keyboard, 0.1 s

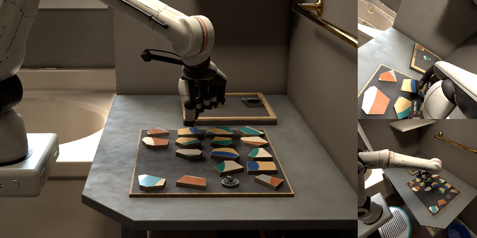R 40 474 1385, 0 100 1, 23 -2 97, 19, tips 24 39 155, 24 95 156, 9 62 105, -14 57 93, -31 55 85. Base. Camera 535, 0 32 95, 100 0 0

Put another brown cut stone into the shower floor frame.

> a1 s30 e1 x1
